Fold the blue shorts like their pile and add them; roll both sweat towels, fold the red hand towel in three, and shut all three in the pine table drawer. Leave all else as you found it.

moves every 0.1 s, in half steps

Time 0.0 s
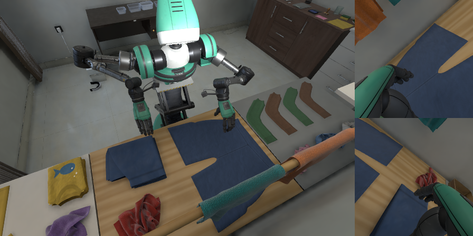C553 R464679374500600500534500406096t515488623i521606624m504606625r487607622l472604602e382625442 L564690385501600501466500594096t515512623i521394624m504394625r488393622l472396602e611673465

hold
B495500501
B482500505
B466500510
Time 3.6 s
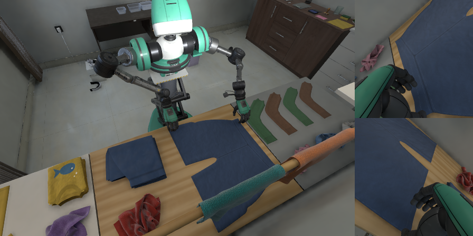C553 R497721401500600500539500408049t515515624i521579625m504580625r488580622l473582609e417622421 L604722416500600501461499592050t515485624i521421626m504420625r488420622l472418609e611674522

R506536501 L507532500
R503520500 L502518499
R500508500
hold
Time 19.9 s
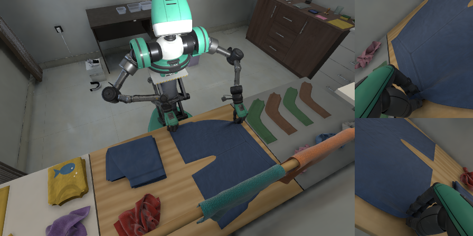C553 R498731401503600495539494408000t515538625i521552626m504552624r488547622l472549609e401687434 L604732417501600497461503592001t516463625i521446626m506447625r488453622l473451610e610677524

hold
hold
hold
hold
hold
hold
L501506502
hold
L500508500
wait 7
L501506502
hold
L501508502
hold
hold
hold
hold
R498502501 L500502503
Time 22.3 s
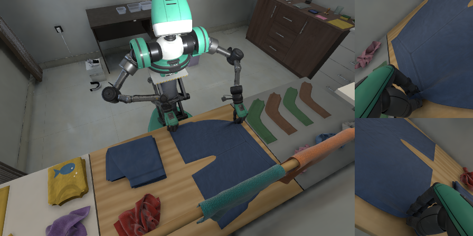C553 R498731401503600495539494408000t514538625i520553626m504551625r488547622l472549609e401687434 L604732417501600497461503592001t516463625i522446626m506447625r488453622l473451610e611677524

R497494502 L498496504500500500500
R497484502498500501500 L499488506499500498500
R497474502 L499480508498500497500
R498470504 L499476508
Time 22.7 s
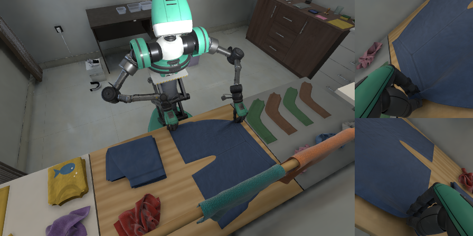C553 R498729402502600494539494408000t514538625i520553626m504551625r488547622l472549609e401686434 L604729418502600496461505592001t516463625i522446627m506447626r488453622l473451610e611676526

R498470504 L498476507497500500500
R498472504497500500500 L499476506497500500500
R498472504 L498476507496500498500
R498474504 L498476507
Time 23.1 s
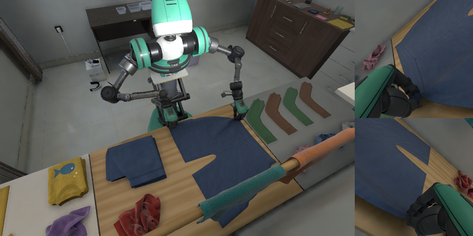C553 R497722402503600493539492408000t514538625i520553626m504551625r488547622l472549609e401685433 L603724419503600493461507592001t516463625i522446627m506447626r488453622l473451610e612674528

R498478504 L499480506
R498484504 L498486504499500498500
R500488503 L500490503
hold
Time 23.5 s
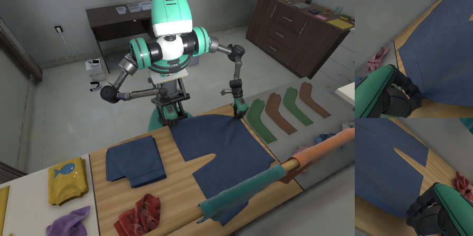C553 R497719403503600493539492408000t514538625i520553626m504551625r487547622l472549609e401684433 L603721420504600492461508592001t516463625i522446627m506447626r488453622l473451610e612673529

hold
L498500501
hold
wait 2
R498488504501500502500 L498496507501500502500
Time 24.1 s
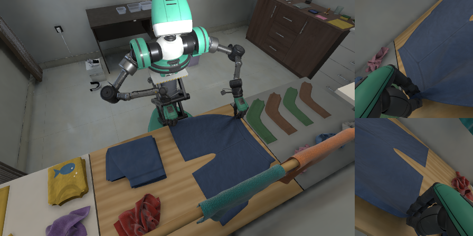C553 R497718403502600493539493408000t514538625i520553626m504551625r487547622l472549609e401684433 L603721420504600493461508592001t516463625i522446627m506447626r488453622l473451610e612673529

R496478508504500502500 L495492514
R496466511508500504500 L491488522504500502500
R495458514512500506500 L489484528507500502500
R493452515512500506500e514482482 L487482529507500502500
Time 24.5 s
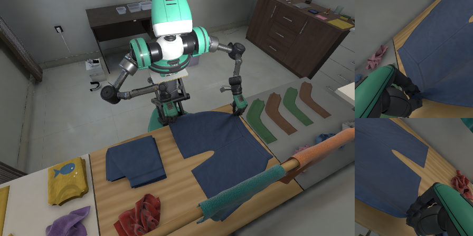C553 R496712405500600498539498408000t514538625i520553626m504551625r488547622l472549609e402682431 L601719424502600495461505592001t516463625i522446627m506447626r488453622l473451610e613670531

R495450514512500506500e513482481 L487482529507500502500
R495450514514500505500 L485482531507500502500
R495452514514500505500 L487482532507500502500
R496452511512500506500 L488482531508500504500
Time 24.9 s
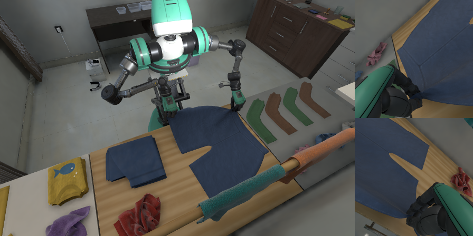C553 R495701409496600509539509408000t514538625i520553626m504551625r488547622l472549609e406679427 L598715431500600500461500592001t516463625i522446627m506447626r488453622l473451610e613666535

R496452511509500506500 L487482529508500504500
R496452511509500506500e517474480 L487480529507500502500
R496452511511500504500e511460477 L487480529507500502500
R496456508510500503500e507456480 L487482527507500502500
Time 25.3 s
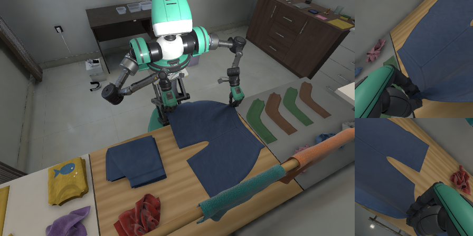C553 R494691411493599516538517409000t514538625i520553626m504551625r488547622l472549609e409674422 L595711438498600505461494592001t516463625i522446627m506447625r488453622l473451610e614662538

R498462507508500504500e505460484 L488486524507500502500
R498470504505500504500e504468489 L493486518504500502500
R498478504504500502500e502476493 L496490511504500502500
Re499488496 L498496507
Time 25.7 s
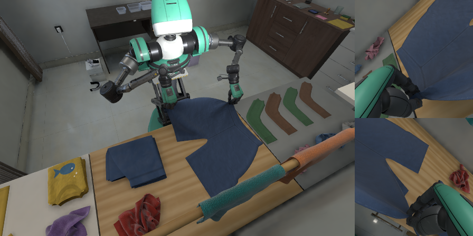C553 R494685413491598519538521410000t514538625i520553626m504551625r488547622l472549609e410667420 L593709441497600509461491592001t516463625i522446627m506447625r488453622l473451610e614659540

hold
hold
hold
R498492497499500498500 L499494496
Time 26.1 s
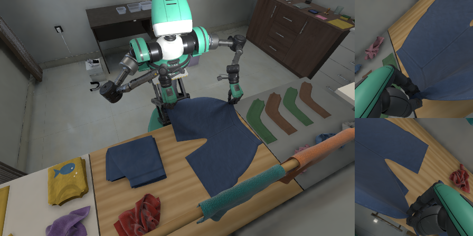C553 R494685412491598519538521410000t514538625i520553626m504551625r488547622l472549609e410666420 L593709441497600509461491592001t516463625i522446627m506447625r488453622l473451610e614660540

R497484492496500498500e493482500 L499490488497500500500
R496476488493500498500e487470499 L497484480496500498500
R497470485492500496500e488472501 L494482475496500498500
R495468484492500496500 L494480472496500498500
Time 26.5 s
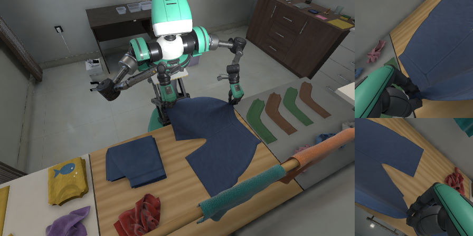C553 R493680410493599514538516409000t514538625i520553626m504551625r488547622l472549609e408662420 L593705436498600506461493592001t516463625i522446627m506447625r488453622l473451610e614662537

R494466482490500497500 L495478474494500499500
R494468485489500496500 L495478474493500498500
R494468485489500496500 L495478474
R495470486492500496500 L494480475496500498500
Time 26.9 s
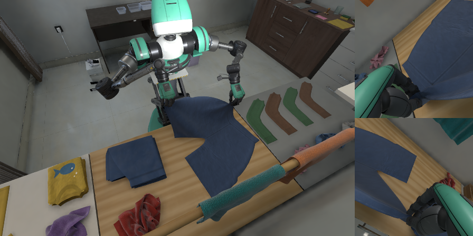C553 R492673406496600507539508408000t514538625i520553626m504551625r488547622l472549609e407659420 L592701430499600503461497592001t516463625i522446627m506447625r488453622l473451610e614665531

R496474488493500498500 L496484478496500498500
R497480490493500498500 L498488484496500498500
R498486494 L497492490
R499492498 L498494494
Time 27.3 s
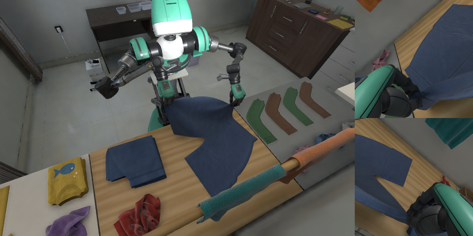C553 R492670404498600504539504408000t514538625i520553626m504551625r488547622l472549609e406658420 L591699427500600501461499592001t516463625i522446627m506447625r488453622l473451610e614667527

hold
R500498500
hold
hold
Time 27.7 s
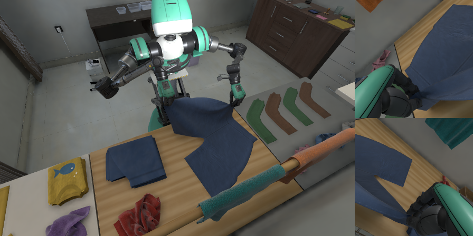C553 R492669404498600504539504408000t514538625i520553626m504551625r488547622l472549609e406658420 L591699427500600501461499592001t516463625i522446627m506447625r488453622l473451610e614667527

hold
B501500501
B506498504
B513495509
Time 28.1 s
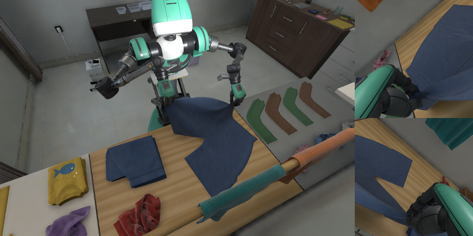C553 R493669403498600503539504408000t514538625i520553626m504551625r488547622l472549609e407658419 L592698427500600500460500592001t516463625i522446627m506447626r488453622l473451610e614667527

L500502497 B521493514
B528491517
B533490520
B536489523
